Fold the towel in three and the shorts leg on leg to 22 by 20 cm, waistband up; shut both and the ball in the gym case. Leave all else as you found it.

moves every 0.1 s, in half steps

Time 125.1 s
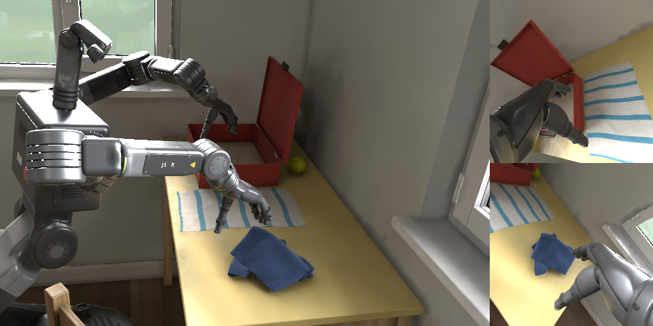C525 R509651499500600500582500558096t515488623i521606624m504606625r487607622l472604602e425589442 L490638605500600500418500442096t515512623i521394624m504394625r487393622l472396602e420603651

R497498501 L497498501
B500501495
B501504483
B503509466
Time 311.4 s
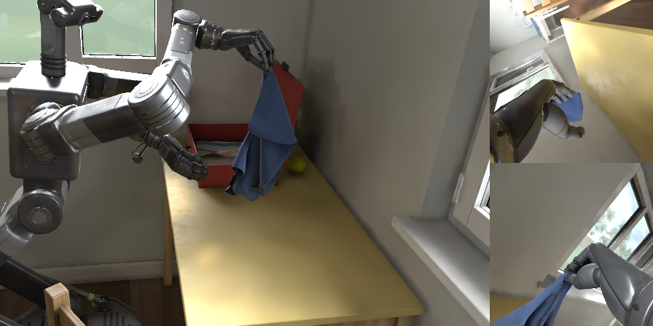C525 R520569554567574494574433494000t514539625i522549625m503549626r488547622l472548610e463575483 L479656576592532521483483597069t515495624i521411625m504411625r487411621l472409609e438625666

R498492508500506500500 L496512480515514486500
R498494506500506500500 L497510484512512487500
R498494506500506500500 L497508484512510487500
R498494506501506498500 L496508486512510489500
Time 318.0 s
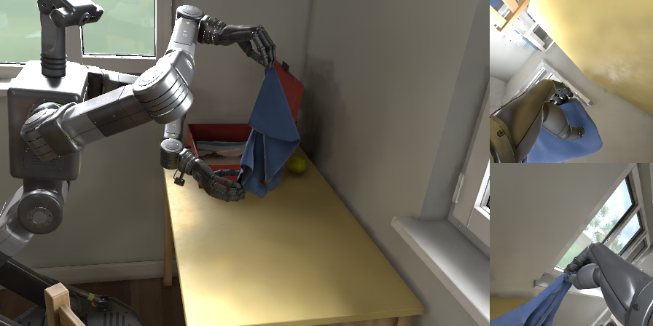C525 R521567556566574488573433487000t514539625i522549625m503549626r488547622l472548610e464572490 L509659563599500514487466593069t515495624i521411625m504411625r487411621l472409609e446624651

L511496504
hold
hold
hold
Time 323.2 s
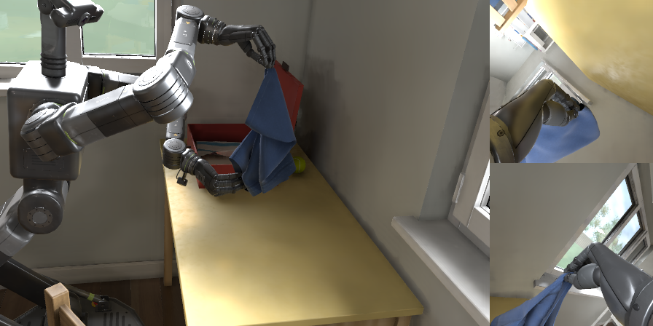C525 R521567556566574488573433487000t514539625i522549625m503549626r488547622l472548610e464572490 L510659563599500513487466593000t515460625i524452625m505452626r487453622l472451609e446624651

hold
L489498501
L479498500
L470498497
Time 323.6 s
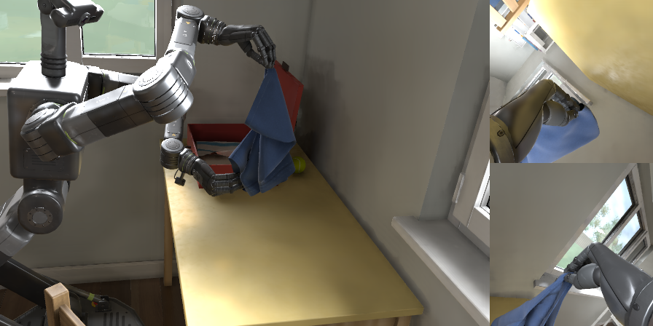C525 R521567556566574488573433487000t514539625i522549625m503549626r488547622l472548610e464572490 L508659563599500513487466593000t515460625i524452625m505452626r487453622l472451609e446624651

L462500494
L456500494e499502496
L456500494
L456498494503500499500
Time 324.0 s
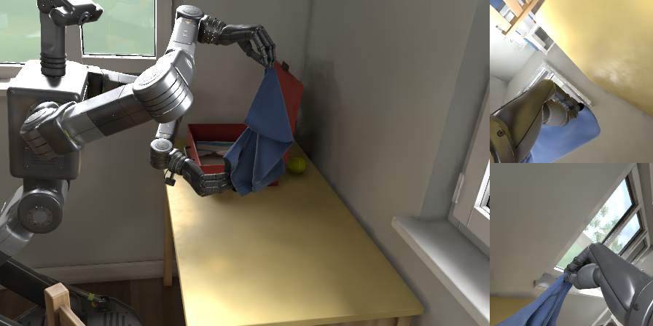C525 R521567556566574488573433487000t514539625i522549625m503549626r488547622l472548610e464571490 L500660562599500513487466593000t515460625i524452625m505452626r487453622l472451609e446625651

L456502494
L456498494
L458500495
L464500495
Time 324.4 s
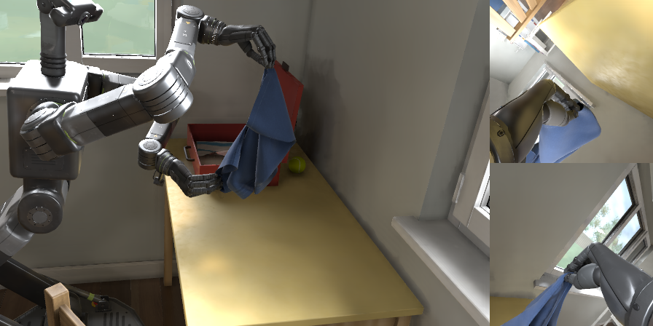C525 R521567556566574488573433487000t514539625i522549625m503549626r488547622l472548610e464571490 L492660560599500513487465593000t515460625i524452625m505452626r487453622l472451609e446627650

L474500496
L485498500
L492498499
hold
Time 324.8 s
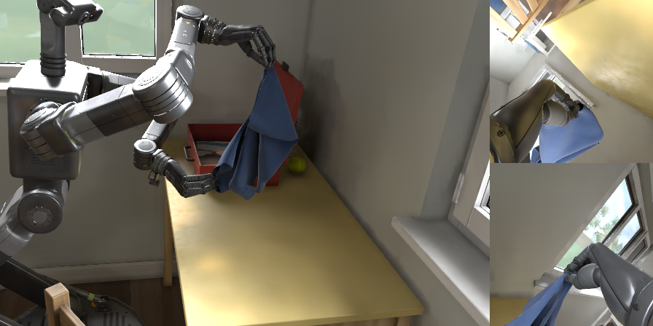C525 R521567556566574488573433487000t514539625i522549625m503549626r488547622l472548610e464571490 L489660560599500513487465593000t515460625i524452625m505452626r487453622l472451609e445629650

hold
hold
hold
hold
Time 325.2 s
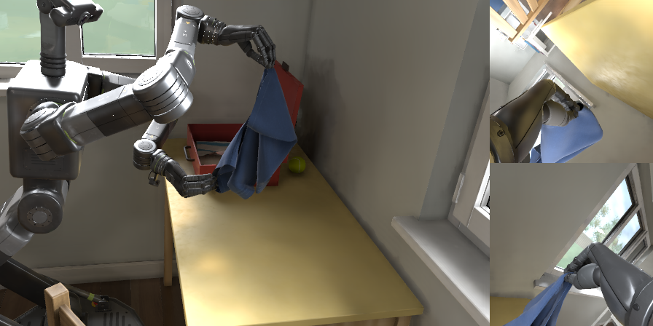C525 R521567556566574488573433487000t514539625i522549625m503549626r488547622l472548610e464571490 L489660560599500513487465593000t515460625i524452625m505452626r487453622l472451609e445629649

hold
hold
hold
hold
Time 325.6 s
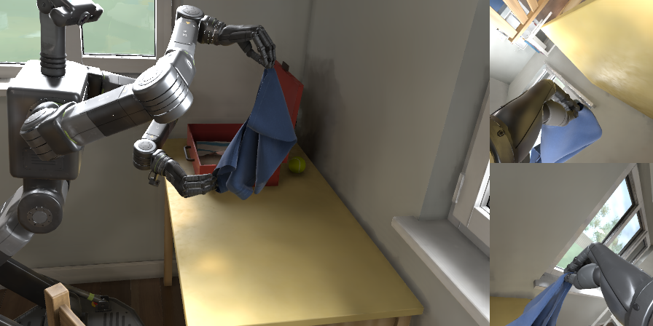C525 R521567556566574488573433487000t514539625i522549625m503549626r488547622l472548610e464571490 L489660560599500513487465593000t515460625i524452625m505452626r487453622l472451609e445629649

hold
hold
hold
hold
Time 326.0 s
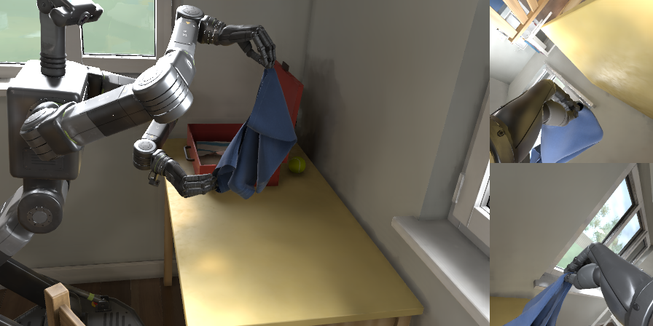C525 R521567556566574488573433487000t514539625i522549625m503549626r488547622l472548610e464571490 L489660560599500513487465593000t515460625i524452625m505452626r487453622l472451609e445629649

R495500496 L501494504497496501500
R495506490500498500500 L502490507497494503500
R497510484500496500500 L501484509494494504500
R497512482500494500500 L501482509494492504500e504488501
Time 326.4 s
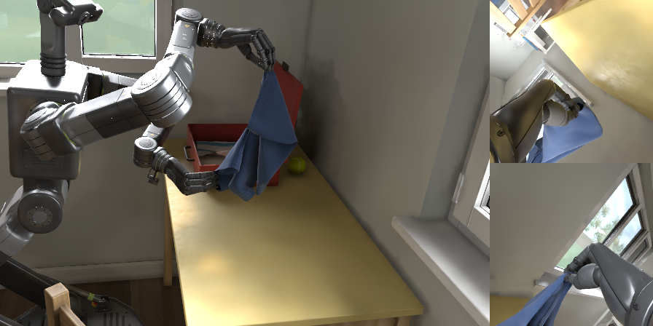C525 R521569554566574489573433488000t514539625i522549625m503549626r488547622l472548610e463573487 L490659561599502516485467593000t515460625i524452625m505452626r487453622l472451609e445628650

R496514480500492500500 L505480510494492506500
R495514477500492500500 L505480510494490506500
R496516473500492500500 L506476513492490506500
R495518475500492500500 L505476512489488507500
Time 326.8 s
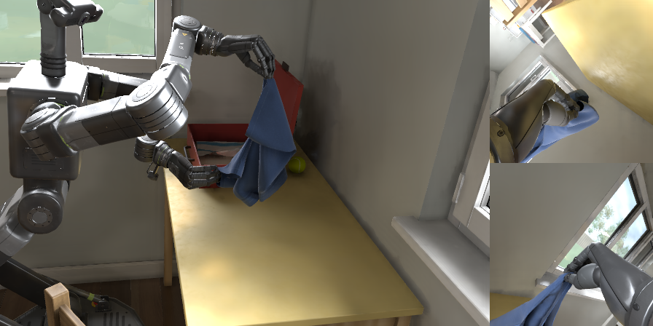C525 R520573549567574493574433493000t514539625i522549625m503549626r488547622l472548610e462577480 L491655563597508523480471594000t515459625i524452625m505452626r487453622l472451609e446626650

R494522473500492500500 L506474514489488509500
R495522471500490500500 L507472517489486509500
R494524467500490500500 L509468518489486509500
R494526467500490500500 L509466518487484508500
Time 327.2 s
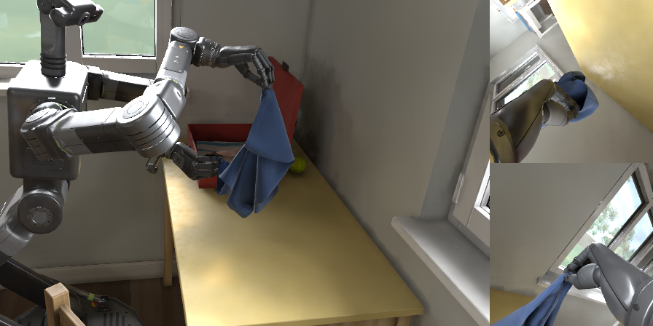C525 R520577544567574497574433497000t514539625i522549625m503549626r488547622l472548610e460582471 L493651566594516530474476593000t515459625i524452625m505452626r487453622l472451609e446625651

R494528467502488501500e475530448 L509464518486482510500
R494526467502488501500e469526446 L509464518484482510500
R494530467500488500500 L509460518482482511500
R493530468500488500500 L509462518482482511500
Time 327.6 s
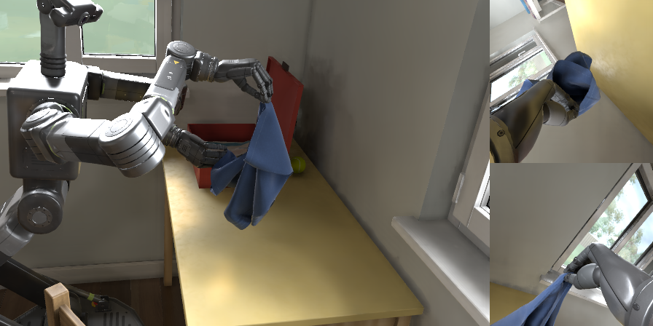C525 R519583537567574503574433502000t514539625i522549625m503549626r488547622l472548610e454588461 L495644570588526539464484592000t515459625i524452625m505452626r487453622l472451609e446623651

R492530472500488500500 L509460518482482511500
R491528474500488500500 L510460516482482509500e506484496
R493526477500488500500 L508460513482482509500
R493526477500490500500 L508460513480484508500
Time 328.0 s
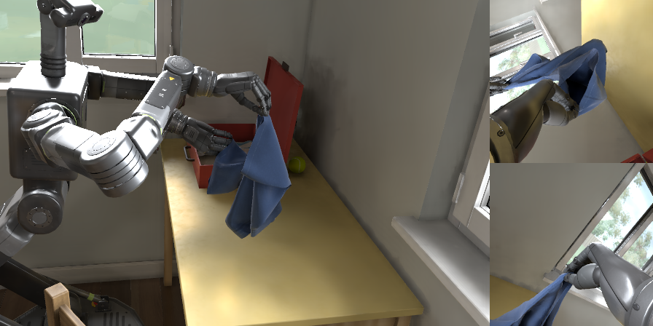C525 R518591531566574509574433509000t514539625i522549625m503549626r488547622l472548610e448594452 L497636573580539546453493588000t515459625i524452625m505452626r487453622l472451609e447621650

R492526479500490500500 L506460514480484508500
R492526479500490500500 L505460516480484508500
R492526479500488500500 L506460514479484508500
R492524479500490500500 L506460514479484508500
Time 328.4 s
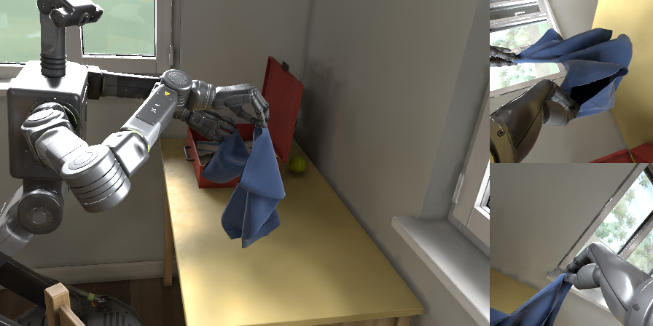C525 R517596526566574513573433515000t514539625i522549625m503549626r488547622l472548610e441599446 L499629576572551548444502583000t515459625i524452625m505452626r487453622l472451609e447619649

R494524479500490500500 L506460514479484506500
R493524481500490500500 L506460514479484506500
R493524483500490500500 L506460514477484505500
R493524483500490500500 L506460514478484503500
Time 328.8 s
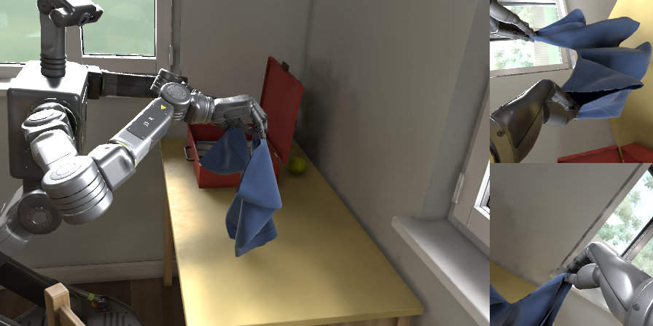C525 R516602523565574518572433520000t514539625i522549625m503548626r488547622l472548610e434603441 L500622578564561547435511575000t515459624i524452625m505452626r487453622l472451609e448618648

R493524483500490500500 L504458514478484503500
R492524485500490500500 L505458512478484503500
R492524487500492500500 L505458512478486503500e503482499
R491526489500492500500t504530487 L505460512479486502500e501470503
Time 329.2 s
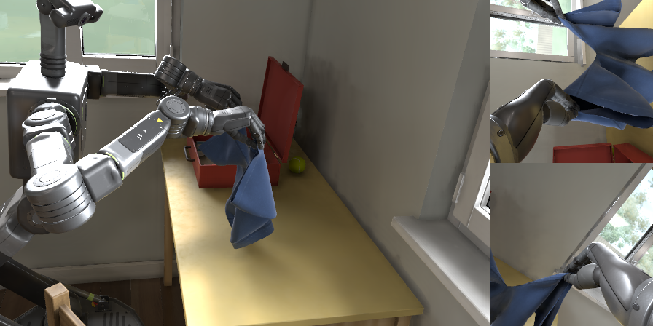C525 R515607520563574521571433523000t514539625i522549625m503548626r488547622l472548610e427606438 L501616580558569544428518567000t515458624i524452625m505452626r487453622l472451609e449616647

R492526491500490500500 L505456512477486501500e499460508
R492526493500490500500 L503454509477486501500e498452506
R492526493500490500500 L506454508477488501500e497456510
R489526494500490500500 L506454506475488500500e497462501
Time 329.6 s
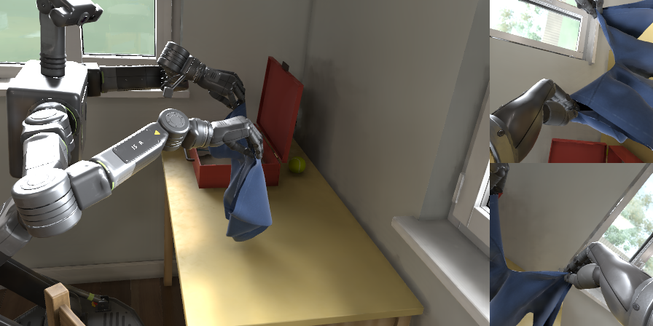C525 R514613518562574526569433529000t514539625i522549625m503548626r488547622l472548610e422607436 L503607582553576536421528555000t515458624i524452625m505452626r487453622l472451609e448607649

R490530497500490500500 L506454506475488500500e498466499
R489528501500490500500 L504448506475488498500e496464505
R489530503500490500500 L504450506475488498500e497470501
R488528505500490500500 L504446506473488498500e499478496
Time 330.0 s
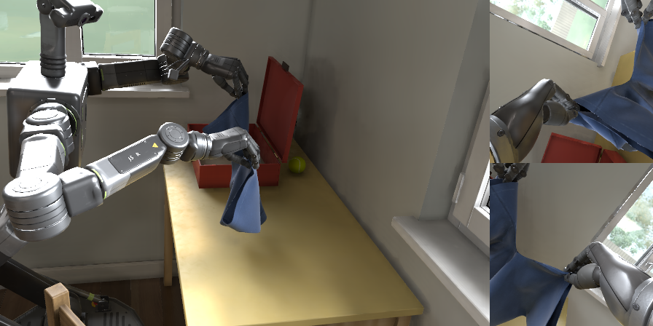C525 R512620518560574530566433533000t514539625i522549625m503548626r488547622l472548610e418609435 L504597582550582527417537542000t515458624i524452625m505452626r487453622l472451609e447601650

R490528505500490500500 L505446504476490497500e501482492
R489530507500490500500 L505448504476490497500e497472497
R489530509500490500500 L505448504477490495500e493462502
R488528511500492500500 L505448504477490495500
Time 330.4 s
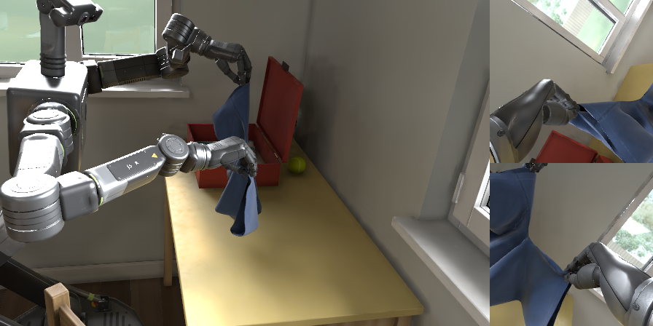C525 R510626519557574534564433538000t514539625i522549625m503548626r488547622l472548610e416609434 L506588582551585516416545529000t515458624i524452625m505452626r487453622l472451609e447596650

R488526511500492500500 L503452503478492495500
R491524510501492498500 L502454501481494494500
R491524510500492500500 L502456501483494495500
R491522510500494500500 L502460501485494493500
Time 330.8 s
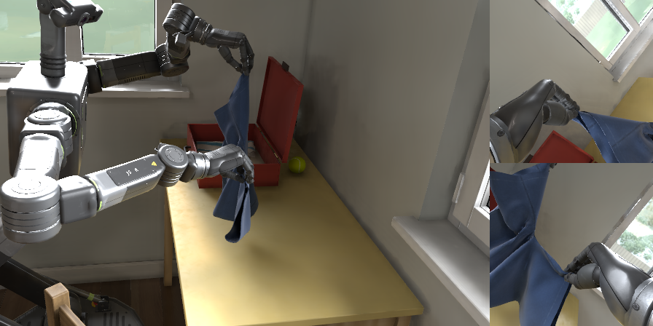C525 R509631521556574537562433540000t514539625i522549625m503548626r488547622l472548610e416610434 L507580581553585509416550520000t515458624i524452625m505452626r487453622l472451609e447593649

R490518512500494500500 L502462501485494495500
R492518512500494500500 L502466501487496494500
R493514510500494500500 L500470500489496494500
R493512508 L499472502489496494500
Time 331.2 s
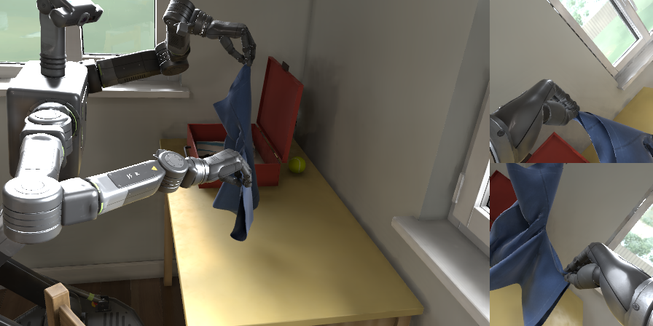C525 R508635523554574539560433543000t514539625i522549625m503548626r488547622l472548610e416610434 L508573581556583502417555512000t515458624i524452625m505452626r487453622l472451609e447591647

R494510506500496500500 L499474502490498497500
R493510508 L499478502492498498500
L497486501
hold
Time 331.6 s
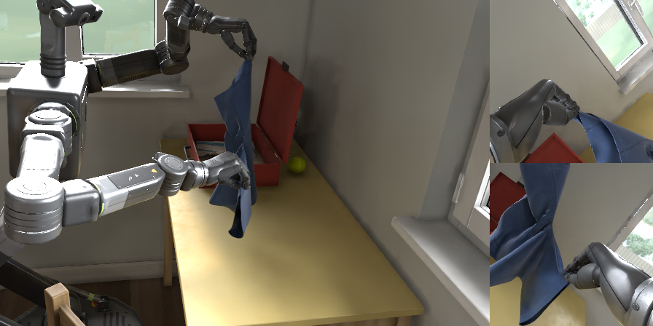C525 R507637524554574540560433544000t514539625i522549625m503548626r488547622l472548610e417610434 L508570580557582499418556509000t515458624i524452625m505452626r487453622l472451609e447590646

L497496501499500497500
hold
hold
hold
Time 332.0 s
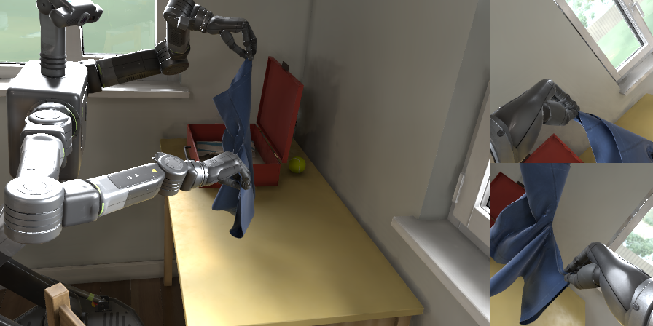C525 R507637524554574540560433544000t514539625i522549625m503548626r488547622l472548610e417610434 L509570580557582499418557508000t515458624i524452625m505452626r487453622l472451609e447591646

hold
hold
hold
hold
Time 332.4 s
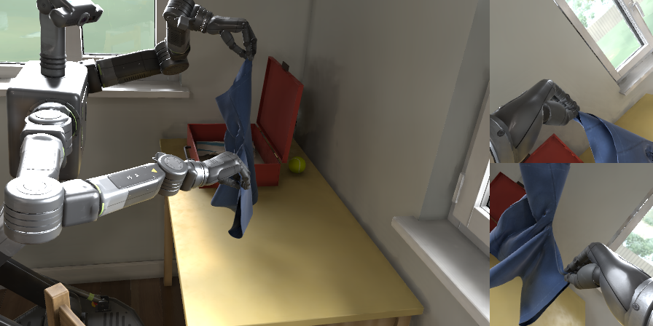C525 R507637524554574540560433544000t514539625i522549625m503548626r488547622l472548610e417610434 L509570580557582499418557509000t515458624i524452625m505452626r487453622l472451609e447591646

hold
hold
R498500506
R497502510
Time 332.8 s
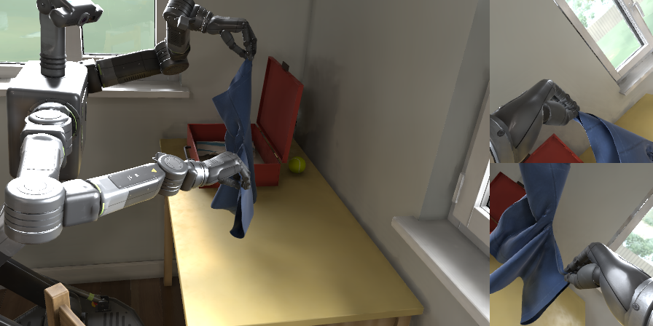C525 R507637524554574540560433544000t514539625i522549625m503548626r488547622l472548610e417610434 L509570580557582499418557509000t515458624i524452625m505452626r487453622l472451609e447591646

R496504513
R495504515498498499500
R495506517
R494510519499498497500t504529487i497485493r500501500l500501500
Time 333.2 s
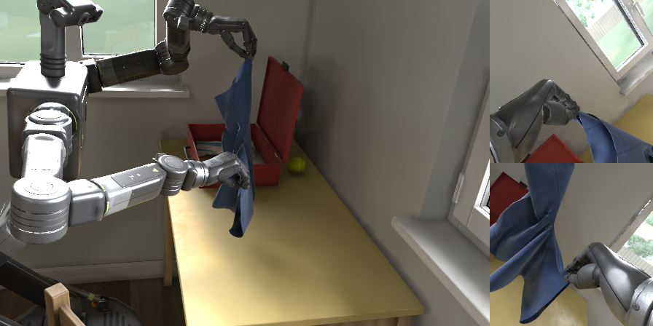C525 R507639527553574540559433545000t514539625i522549625m503548626r488547622l472548610e419610435 L509570580557582499418557508000t515458624i524452625m505452626r487453622l472451609e447591646

R493514521501496498500t502515494i499497499m501504499r499510502l497509502
R495514523500494500500t501487500i500522503m500522502r498528503l497524503
R495514522500494500500t501468499i499539501m500535501r499537500l501535500
R493514521498494499500t501463499i499537498m501532499r501527498l502528498
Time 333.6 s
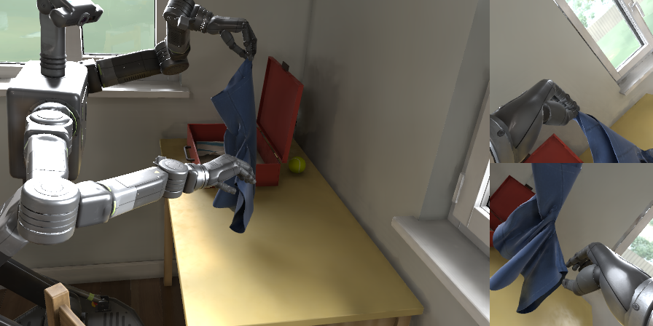C525 R506642531552574542557433547042t515519625i522576629m503576627r486579624l470579612e422611436 L509570580557582499418557508000t515458624i524452625m505452626r487453622l472451609e447591646

R494512513498494499500t500477499i499522496r502512498l501515497
R494506504500494500500m501509498r501507498l502509497
R494502498500494500500i500502500r500505499
R491500495500494500500l501505498
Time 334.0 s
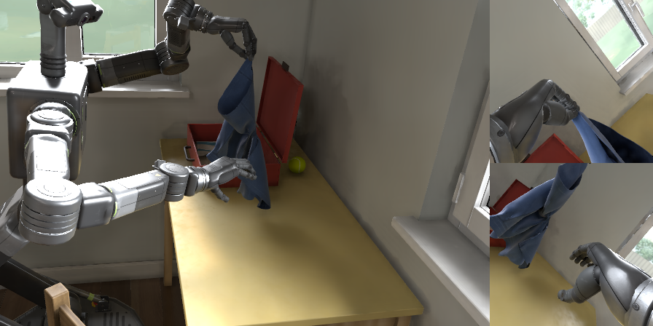C525 R505644532550574544555433550071t515504624i521590625m504590625r488589622l473589609e423612436 L509570580557582499418557508000t515458624i524452625m505452626r487453622l472451609e447591646

R490500493500494500500
R487500489500494500500
R485498487500494500500
R483498482500494500500
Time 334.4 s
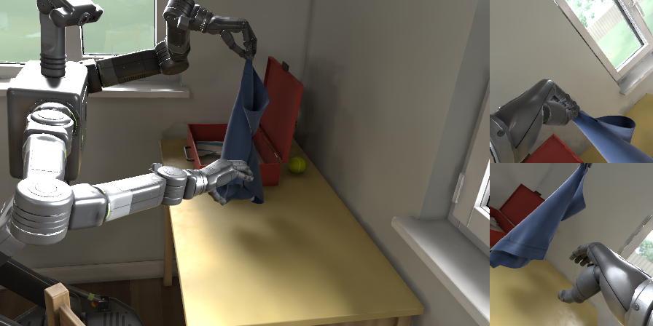C525 R503644530549574546553433552071t515504624i521590625m504590625r487590622l473588609e420611435 L509570580557582499418557509000t515458624i524452625m505452626r487453622l472451609e447591646

R483498476500494500500
R482498471500494500500
R481498469
R481498469500496500500
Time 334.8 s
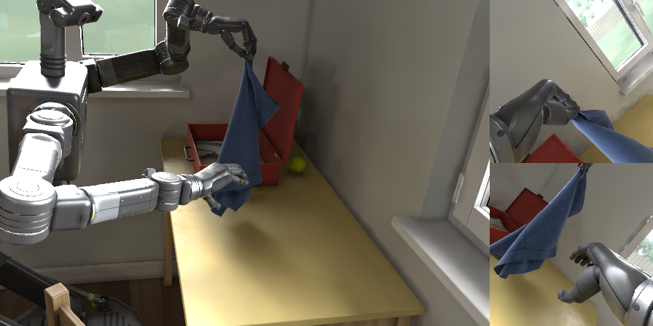C525 R499645523547574547552433553071t515504624i521590625m504590625r487590622l473588609e413610433 L509570580557582499418557509000t515458624i524452625m505452626r487453622l472451609e447591646

R483498469
R484498470
R486498472500498500500
R488498477
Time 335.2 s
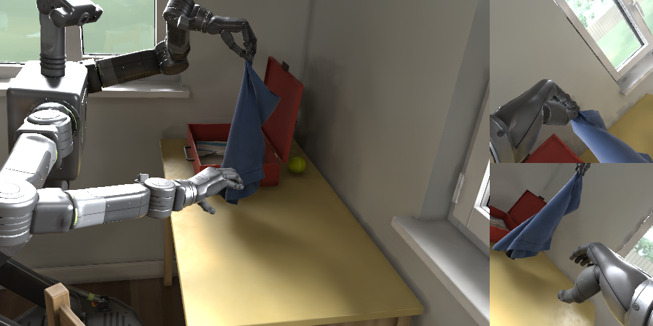C525 R497645518546574548551433554071t515504624i521590625m504590625r487590622l473588609e405611432 L508570580557582499418557508000t515458624i524452625m505452626r487453622l472451609e447591646

hold
hold
hold
hold
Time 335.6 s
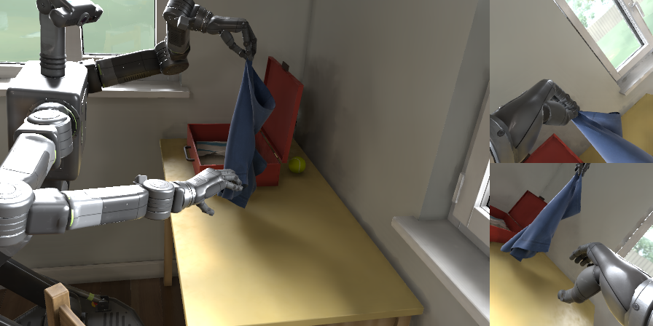C525 R496645516546574548551433554071t515504624i521590625m504590625r487590622l473588609e404611432 L508570580557582499418557508000t515458624i524452625m505452626r487453622l472451609e447591646

hold
R499496502
hold
hold
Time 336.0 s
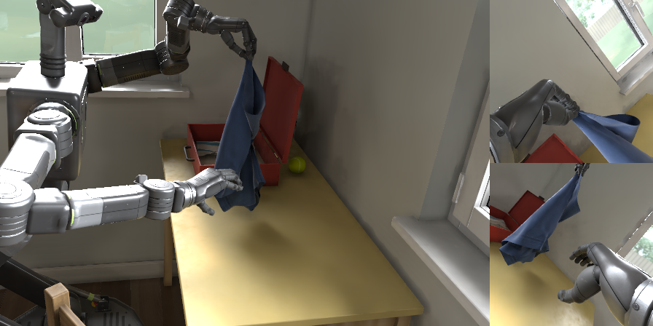C525 R496645516546574548551433554071t515504624i521590625m504590625r487590622l473588609e404611432 L508570580557582499418557508000t515458624i524452625m505452626r487453622l472451609e447591646

hold
hold
hold
hold
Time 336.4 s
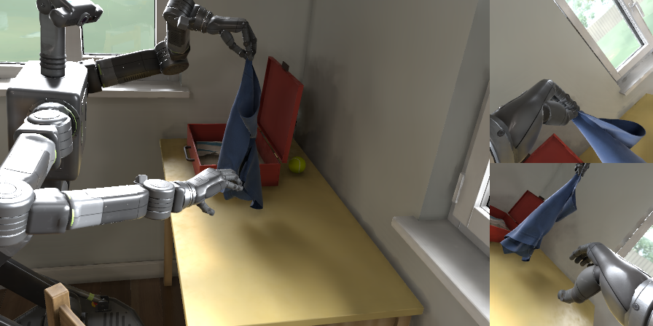C525 R496645516546574548551433554071t515504624i521590625m504590625r487590622l473588609e404611432 L508570580557582499418557508000t515458624i524452625m505452626r487453622l472451609e447591646

hold
hold
hold
hold
